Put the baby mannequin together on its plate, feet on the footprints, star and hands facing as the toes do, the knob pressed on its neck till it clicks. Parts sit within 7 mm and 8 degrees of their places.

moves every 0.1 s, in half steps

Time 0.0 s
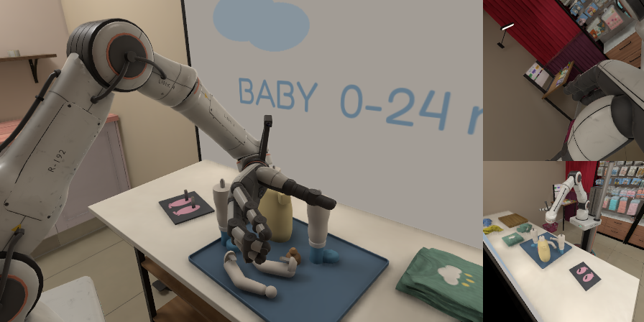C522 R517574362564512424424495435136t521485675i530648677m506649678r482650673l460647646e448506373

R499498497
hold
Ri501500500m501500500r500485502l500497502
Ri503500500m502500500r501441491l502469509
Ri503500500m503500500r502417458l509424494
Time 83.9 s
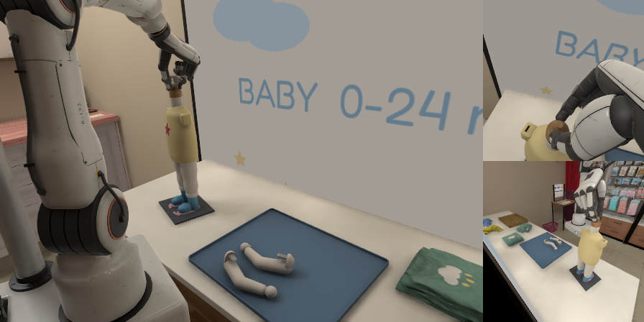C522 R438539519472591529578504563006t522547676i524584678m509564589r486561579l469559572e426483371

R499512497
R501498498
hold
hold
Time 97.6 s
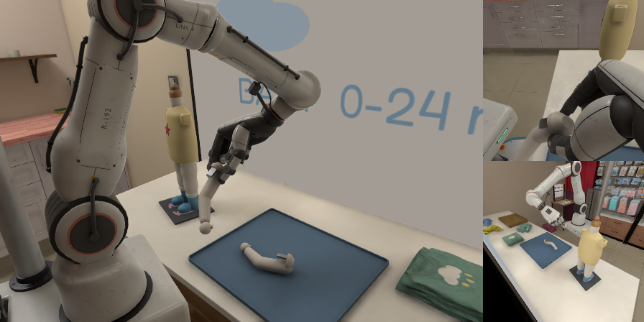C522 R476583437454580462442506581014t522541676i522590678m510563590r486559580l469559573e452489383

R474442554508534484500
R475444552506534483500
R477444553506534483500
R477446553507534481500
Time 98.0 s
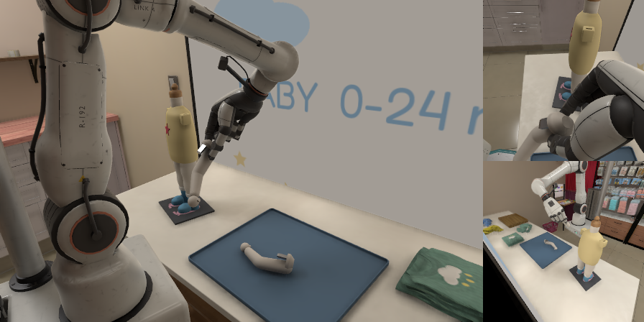C522 R472573448456586474462508592014t522541676i522590678m509564590r485560580l469559572e438484374

R476448550505534480500
R477450549505532480500
R480452546503530479500
R482458542502530481500
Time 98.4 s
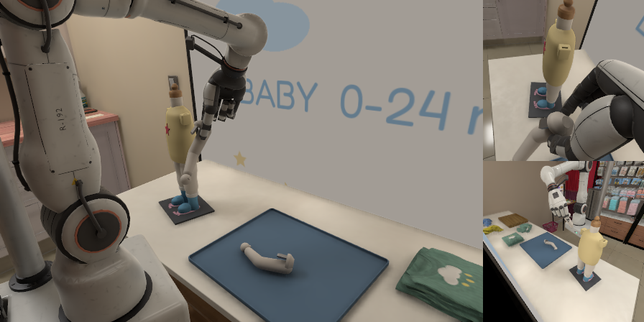C522 R467562462466593486489511599014t522541676i522590678m509564589r485560580l469559572e426483365

R482462538502528481500
R483466534501526480500t501512498r500501499
R487470531500526482500
R489474528502524483500
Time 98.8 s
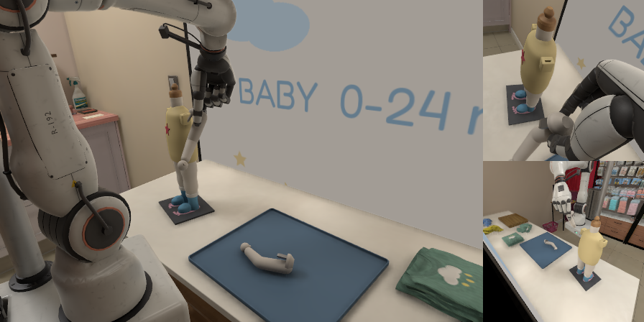C522 R464555470476597491511512599014t522541677i522590678m509564589r486561580l469559572e421484358

R489478523502524483500
R489478523499524484500
R490482522499522484500
R490484520498522486500
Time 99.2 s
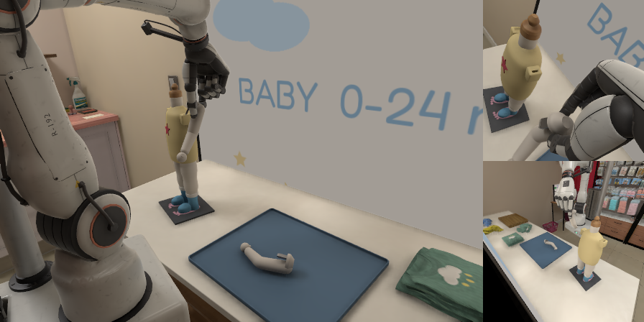C522 R462551476486599494529510595014t522541677i521590678m509564589r486561580l469559572e420484354

R490486517498522486500
R491488518498524486500
R491490518498524486500t500511497
R491490518497526488500
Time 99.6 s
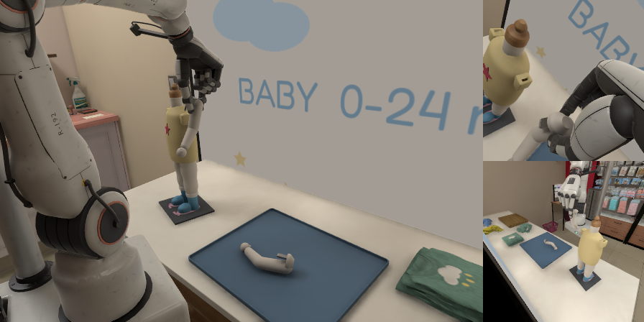C522 R460549480496600493547508588014t522541677i521590678m509564589r486561580l469559572e422484353

R491492518497528488500
R489494519495530487500
R488494521494532484500
R490496522494532484500
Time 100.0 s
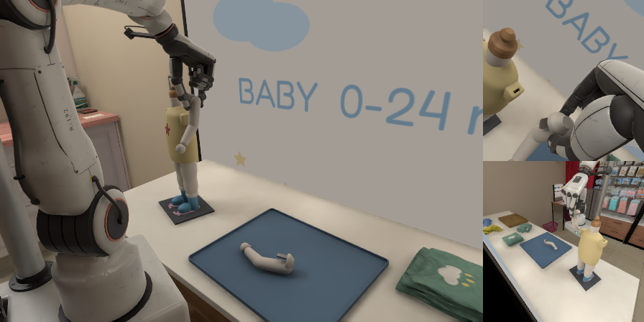C522 R458547484504599490566505575014t521541676i522590678m509564589r486561580l469559572e425483359

R490498520494532486500
R490500520493534488500
R489500519493534488500
R489502519490534489500
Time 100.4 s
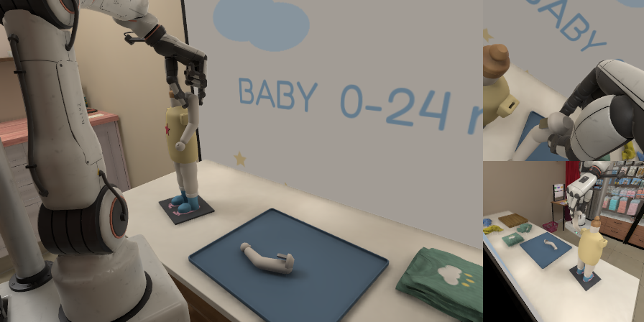C522 R456547489511598484583499555014t521541676i522590678m509564589r486561579l469559572e426483372

R491504518489534490500
R490508520489534490500
R489508519489532490500
R490510520488530492500
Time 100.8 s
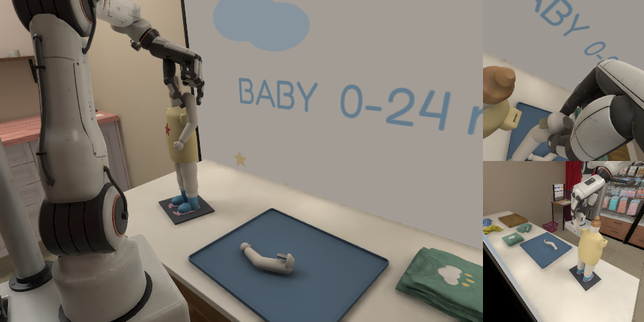C522 R454548493514596476593496536014t521541676i522590678m509564589r486561579l469559572e424487390

R491512518489528495500
R492514516491520496500
R492512512495512497500
R496508505496506500500
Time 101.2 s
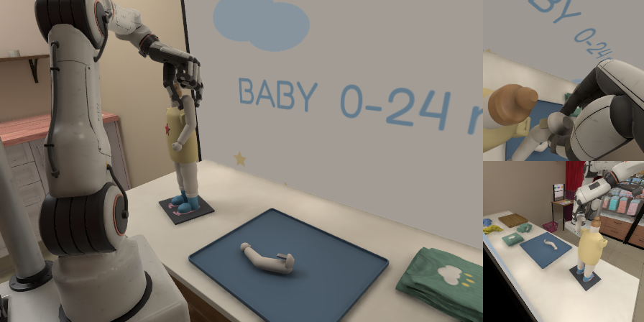C522 R452550497513594468598493519014t521541676i522590678m509564589r486561579l469559572e422492403

hold
hold
R501498498
hold
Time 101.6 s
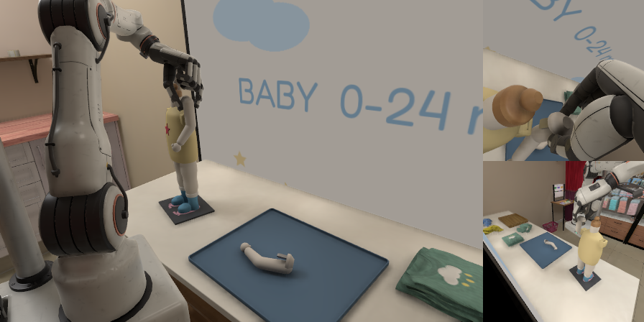C522 R451551497512593466598493517014t521541676i522590678m509564589r486561579l469559572e422492405

R497500501500498500500
R496502505498496499500
R495504506496496498500
R495506506496496500500
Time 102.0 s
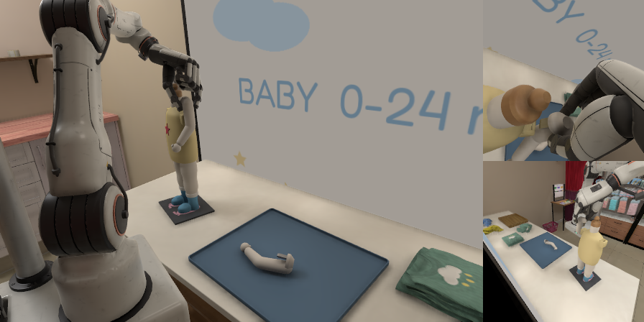C522 R451552499514592465598493520014t521541676i522590678m509564589r486561579l469559572e422493406

R496506505497496501500
R499508502
R500510500
R499510497
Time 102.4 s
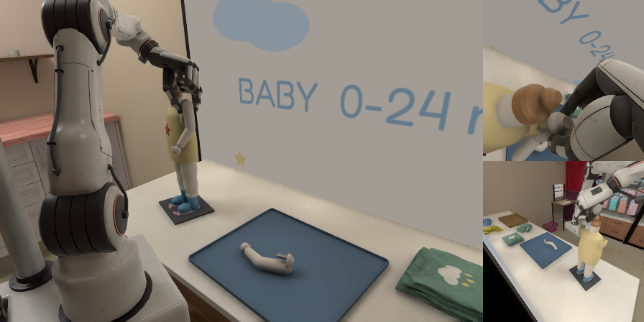C522 R450554500514592464598493521014t521541676i522590678m509564589r486561579l469559572e422494407

R499510497
R500508496
R502510496
R501510498
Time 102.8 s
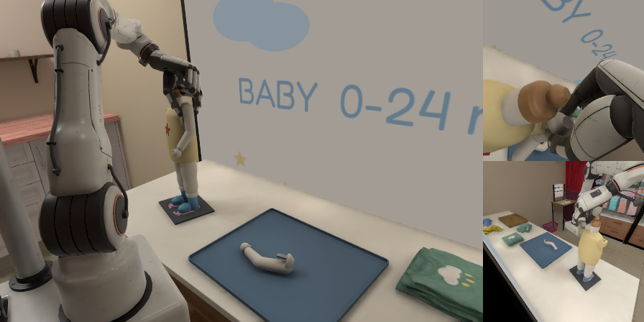C522 R450557499514592464598493521014t521541676i522590678m509564589r486561579l469559572e422494407

R501510498
R499508497
R499508497
R499510497
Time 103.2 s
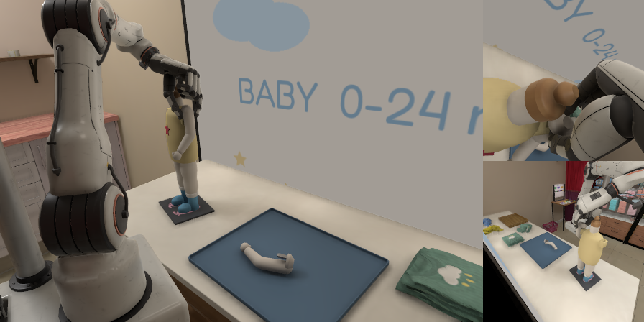C522 R450559499514592464598493521014t521541676i522590678m509564589r486561579l469559572e422494407

R501510498
R501510498
R502510496
R500510496
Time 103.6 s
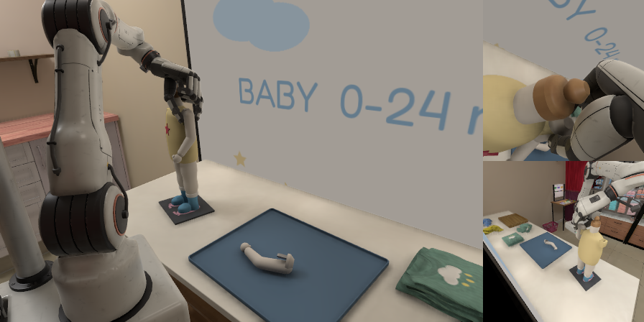C522 R450562499514592464598493521014t521541676i521590678m509564589r486561579l469559572e422494408

R499506497
R501498498
hold
hold
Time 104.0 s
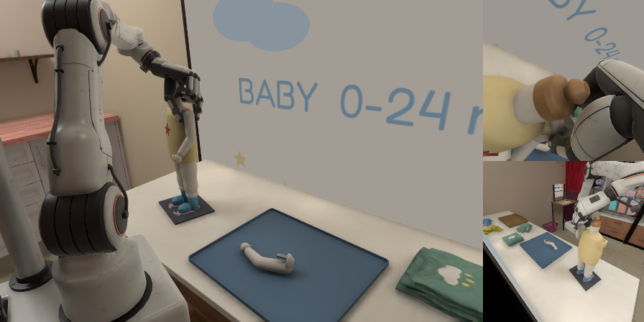C522 R450562499514592464598493521014t521541676i521590678m509564589r486561579l469559572e422494408

hold
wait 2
R499496497t500507498i501493498
Rt500501500i500499500
Rt500499500i500501500
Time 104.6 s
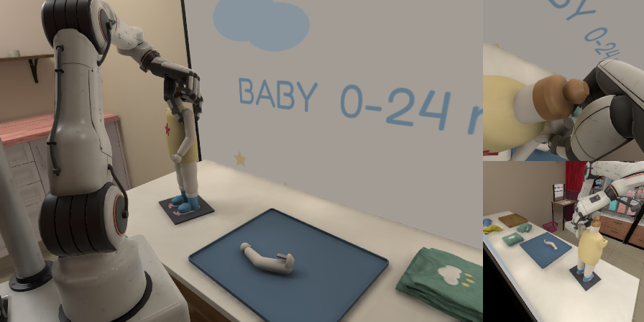C522 R450561499514592464598493521016t520540676i521591678m509564589r486561579l469559572e422494408

Rt500499500i500501500
Rt500498500i500502500
R501494498t500498500i500502500
R498482499t501493500i500508500m500498504r500499502l501498503
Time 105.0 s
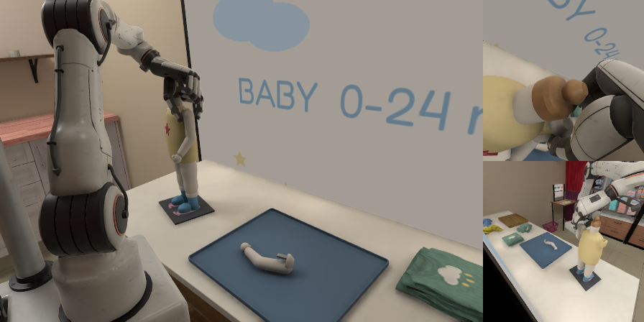C522 R450561500514592464598493521019t520538676i522593678m509563590r486561580l469559572e422494408

R498468499t501488500i500513500m500496506r500499505l500499505
R496456498t501484500i500516500m500499509r500498505l501496506
R500454496497502501500t500489500m500500509r500498509l501498507
R512460479495510502500m500501508l500500505
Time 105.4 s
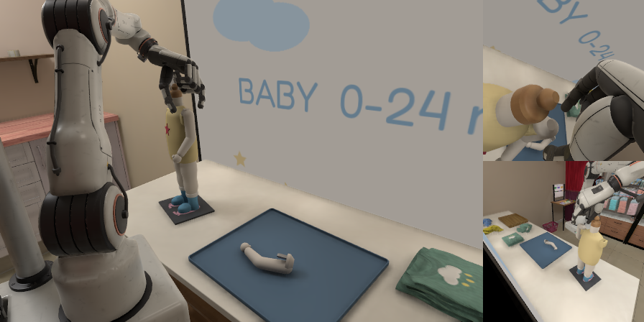C522 R450553500514592464598494521041t521523677i521610678m509561599r486558587l469555579e421494408

R529476463494518504500m500501506r500499507l500501504
R545492448491526505500r500500503
R555506440488530506500r500500502l501500502
R559518437488534506500l501499501
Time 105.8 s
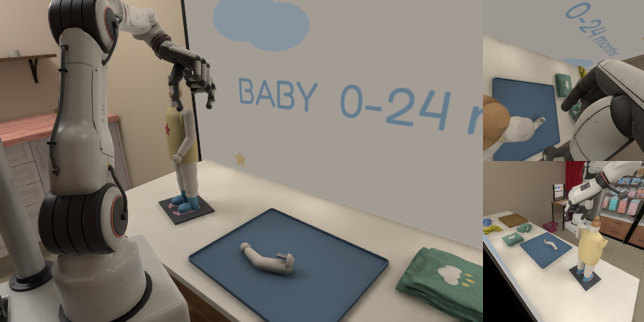C522 R458550490504590457600498503044t521521676i521611678m509562605r486557593l469556583e425494407

R562526436488536506500l501499501
R561532438491536505500
R560536440491536505500
R560538440491536505500
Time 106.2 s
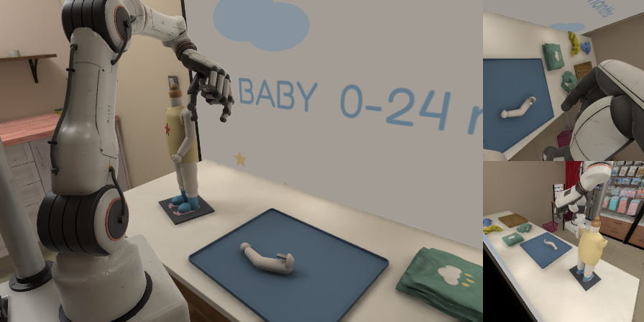C522 R470557477488587453597501477044t521521676i521611678m509562605r486557594l470555584e432494407

R560540440491536505500
R560542440493536505500
R559544442494534504500
R557546441494536504500
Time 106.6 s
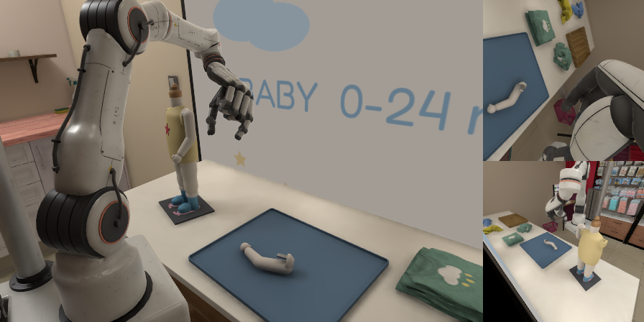C522 R483567464469584455586504448044t521521676i521611678m509562605r486557594l470555584e439495407

R556546443494536504500
R556546445495534506500
R555548442495534506500
R552550443496534505500
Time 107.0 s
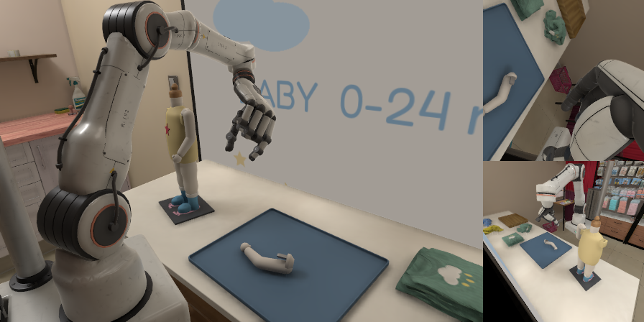C522 R495577452454580463568505427044t521521676i521611678m509562605r486557594l470555584e449498408

R551550445497534505500
R551550445497536505500
R551552445497536505500
R548554446497534505500
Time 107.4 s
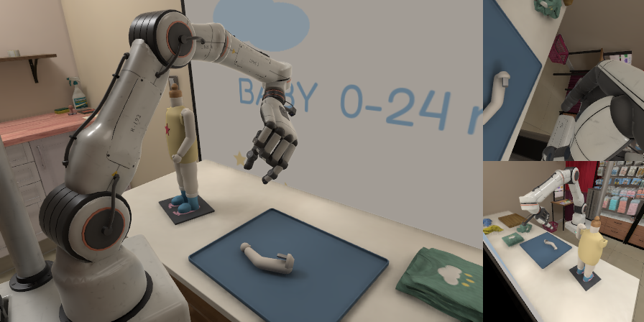C522 R505589442441577475546506411044t521521676i521611678m509562605r486557594l470555584e460502408

R547554445499534506500
R544556446499534506500
R543558447499534506500
R542560449499534506500
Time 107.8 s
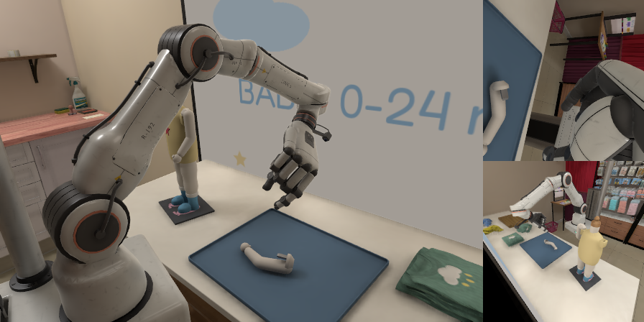C522 R515602431432573492520507402044t521521676i521611678m509562605r486557594l470555584e473509406

R540560450499534506500
R535562450501534507500
R533566449501536507500
R532568451502536505500
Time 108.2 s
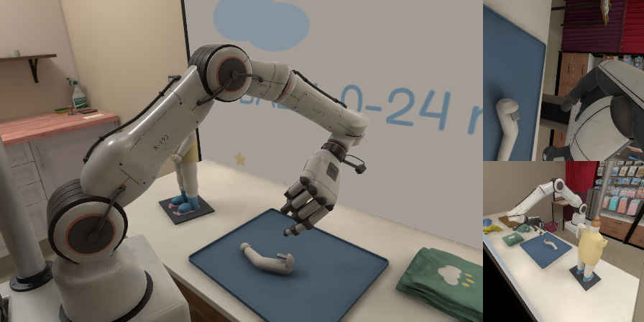C522 R522616422428568511493508401044t521521676i521611678m509562605r486557594l470555584e486518402

R529568454504534506500
R522566459504530506500
R517560466502526505500
R506546478501520503500
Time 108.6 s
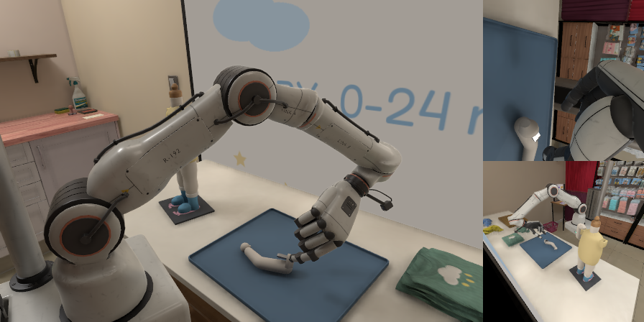C522 R527630415428564528471508405044t521521676i521611678m509562605r486557594l470555584e497528395

R497534488502512501500
R495516496
R496504498
hold
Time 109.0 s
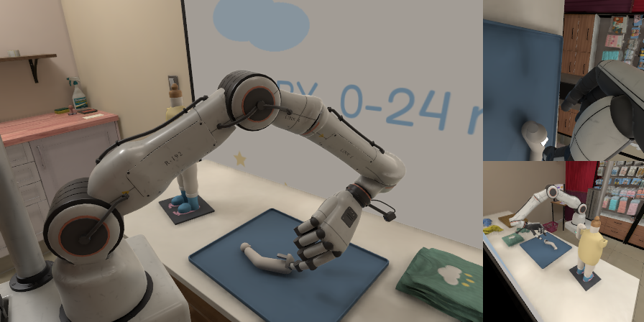C522 R527634414429564531467509406044t521521676i521611678m509562605r486557594l470555584e499530394

hold
hold
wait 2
R497500501
hold
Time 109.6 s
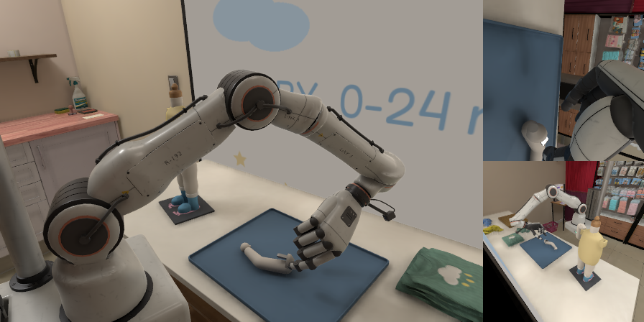C522 R526634415429564530467509406044t521521676i521611678m509562605r486557594l470555584e499530394

R498498499
hold
hold
R503512499t500506500i500494499
R507528499501502498500
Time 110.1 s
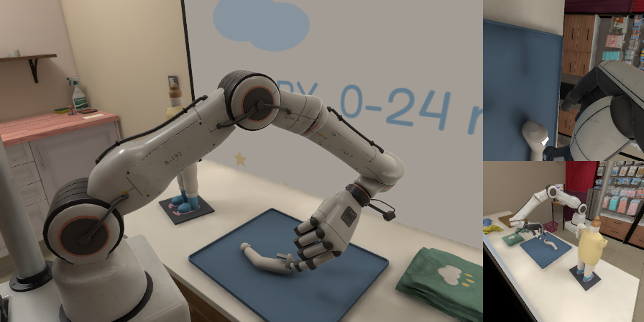C522 R527634415429564530468509406042t521522677i521609678m509562605r486557594l470555584e499530394

R501538503t500505500i500495500
R487538509498502499500t500504500i500496500
R468540516t500504500
R457540519t500507499i500494499m500500499r500500499
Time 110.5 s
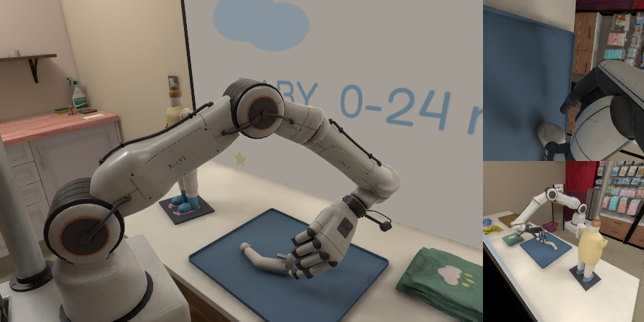C522 R524643417430564531466508406033t521529677i522603678m509562605r486557594l470555584e500534396

R461532517t500501500i500499500m500500501r500500501
R471522510t500505499i500495499m500500499r500500499
R485512504t501512498i501488498m500500496r500500496l501501497
Rt500502500i500499500m499500500r500500499l501500500
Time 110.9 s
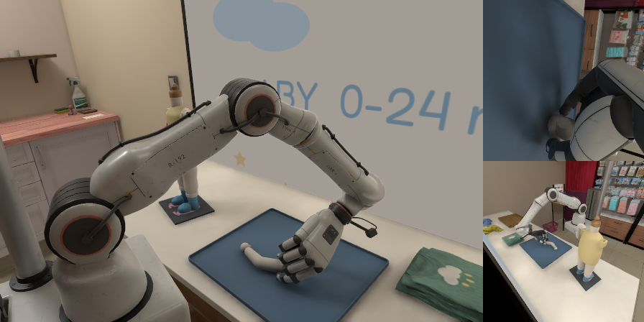C522 R518649419430564531466508406026t521534676i522599677m509562604r486557593l470555584e499534398

Rt500494501i499506501m500500502r500500502l500500501
hold
R498498499t500500501i499499501r500500501
Rt500505500
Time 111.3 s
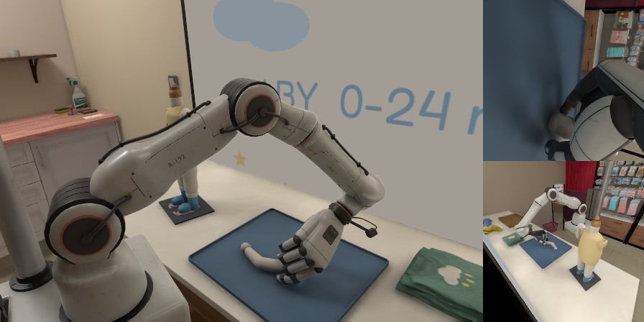C522 R518649419430564531466508406029t521531676i521602678m509562605r486557594l470555584e499534398

Rt500506500i500496500
Rt500505500i500494500
Rt500504500i500494500
Rt500503500i500494500
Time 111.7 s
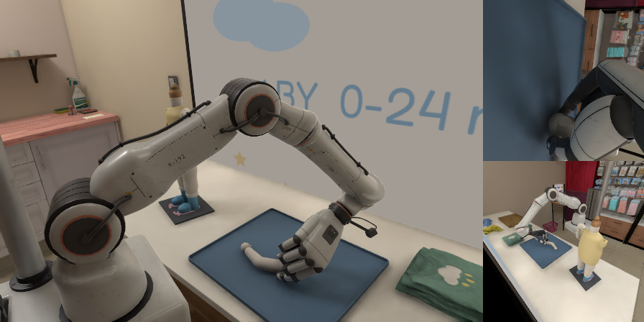C522 R518649419430564531466508406018t522539677i522595678m509562605r486557594l470555584e499534398

Rt500504500i500494500
Ri500494500
Rt500501500i500498499
Rm500500499r500500499l501500499
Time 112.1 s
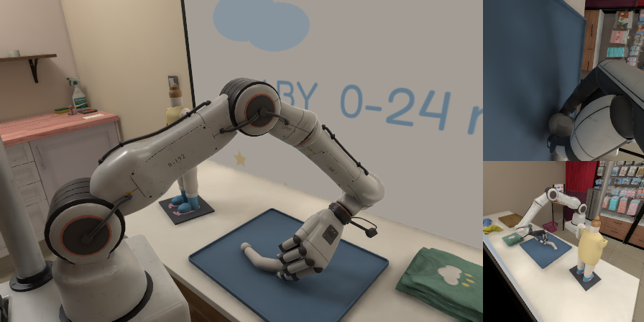C522 R518649419430564531466508406015t522540677i522591679m509562605r486557594l470555584e499534398

Rt500500499m500500498r500500498
Rl500500498
hold
Rt500502500m500500499r500500499
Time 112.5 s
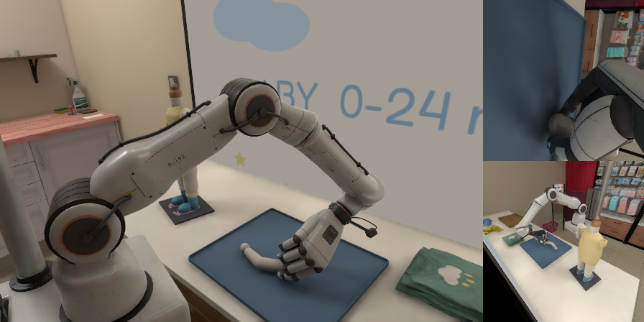C522 R518649419430564531466508406016t521539676i522591678m509562603r486557592l470555583e499534398

hold
R498496499
R498486499t500501500
R498474499500498500500
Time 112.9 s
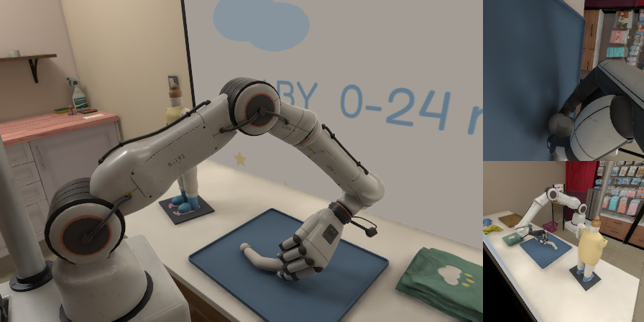C522 R518649419430564531466508406016t522540677i522591678m509562603r486557591l469555582e499533398

R497458501499494502500
R495444502499492502500
R491432505497486501500
R488424507496478503500
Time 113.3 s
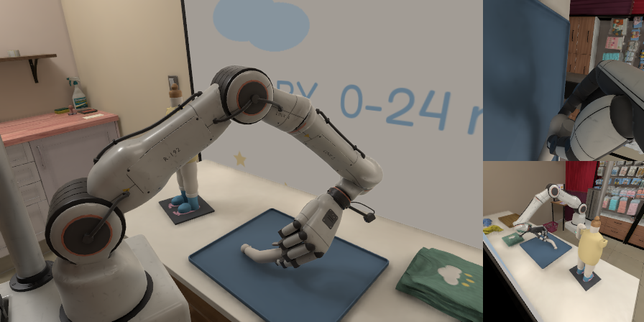C522 R517637420428564526472507404016t522539677i522591678m509562603r486557591l469555582e495527398

R486426511496472505500
R482432514496468505500
R480442515496464503500
R478452514496464503500
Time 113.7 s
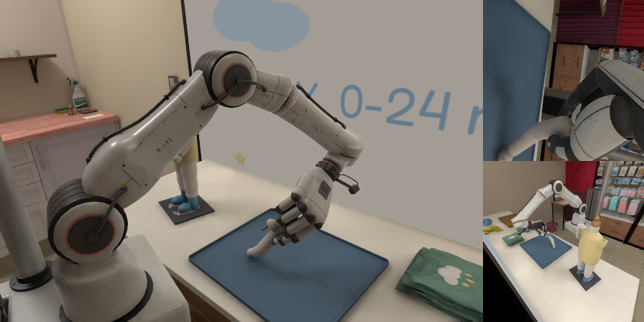C522 R514622421424564507495505400016t522539677i522591678m509562603r486557591l469555582e487520403

R477460511496464503500
R479464512496464503500
R476468513496464503500
R477470511497464501500
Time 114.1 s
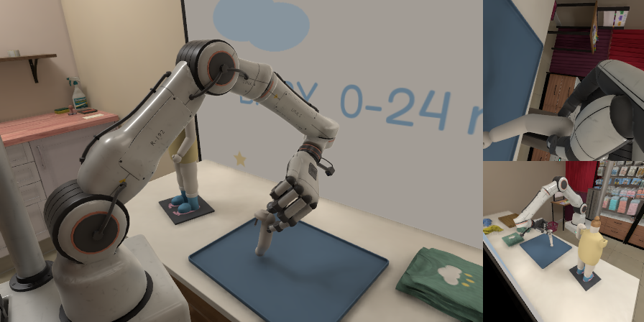C522 R510615423424563487518502402016t522539677i522591678m509562603r486557591l469555582e479515408

R480474510497468501500
R480478510497470501500
R482482509498474499500
R486486506498480499500
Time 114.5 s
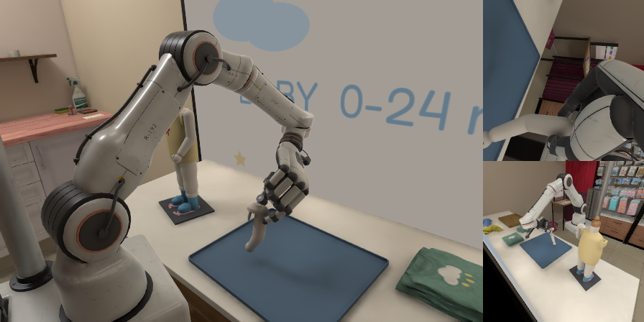C522 R505609425430563466544501410016t522539677i522591678m509562603r486557591l469555582e471511411

R490490502500484500500
R493492501500490500500
R496494500500496500500
hold
